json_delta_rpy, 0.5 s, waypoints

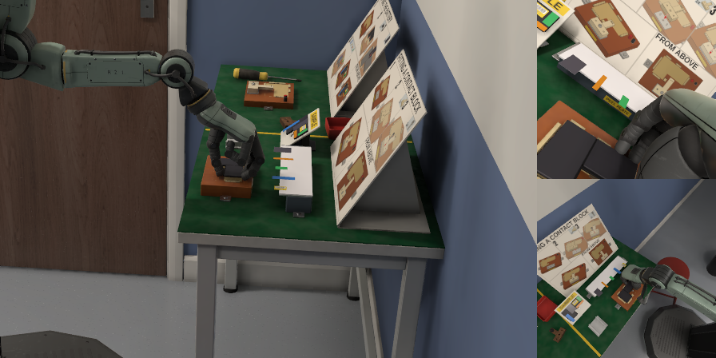R 461 -93 47, 1 0 -100, 94 -34 1, 36, tips 20 27 149, 31 82 150, 8 83 150, -14 52 68. Base. Camera -29 -1814 861, 29 86 -42, 96 -29 5

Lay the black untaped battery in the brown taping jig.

{"arm": {"position": {"x": 0.1, "y": 0.2, "z": -0.6}, "grip": 0.35, "thumb": {"thumb_x": -0.2, "thumb_y": -2.5, "thumb_z": 0.2}, "index": {"index_x": 0.2, "index_y": 2.2, "index_z": 0.1}, "middle": {"middle_x": 0.1, "middle_y": 2.3, "middle_z": 0.2}, "ring": {"ring_x": 0.0, "ring_y": 0.1, "ring_z": 0.0}}}
